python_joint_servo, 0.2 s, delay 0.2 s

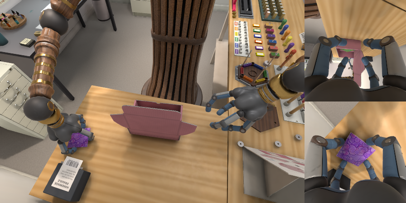R joints 52 55 -87 79 55 -86 -69, 723 -341 18, 0 0 -100, -12 99 0, 95, tips 0 -57 179, 57 0 179, 0 58 179, -58 0 179. L joints 90 58 -104 121 78 -69 -87, 540 262 146, 18 -54 -82, 50 77 -40, 75, tips 0 47 179, 48 0 178, 0 -48 179, -47 0 178. Torso joints 431. Base. Camera 863 107 728, -50 -18 -85, -26 97 -5
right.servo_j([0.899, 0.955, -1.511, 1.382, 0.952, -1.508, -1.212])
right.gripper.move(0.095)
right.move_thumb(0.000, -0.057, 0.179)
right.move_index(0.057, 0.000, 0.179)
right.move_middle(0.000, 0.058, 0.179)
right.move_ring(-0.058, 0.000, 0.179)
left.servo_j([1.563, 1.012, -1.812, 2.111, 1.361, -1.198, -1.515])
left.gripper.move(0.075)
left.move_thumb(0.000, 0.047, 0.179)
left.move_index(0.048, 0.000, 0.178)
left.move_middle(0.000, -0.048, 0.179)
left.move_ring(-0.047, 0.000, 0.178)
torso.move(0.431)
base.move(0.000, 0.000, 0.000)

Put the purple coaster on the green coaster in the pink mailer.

right.servo_j([0.901, 0.955, -1.512, 1.388, 0.951, -1.514, -1.209])
right.gripper.move(0.078)
right.move_thumb(0.000, -0.049, 0.177)
right.move_index(0.046, 0.000, 0.176)
right.move_middle(0.000, 0.045, 0.176)
right.move_ring(-0.045, 0.000, 0.176)
left.move_index(0.047, 0.000, 0.178)
left.move_middle(0.000, -0.047, 0.179)
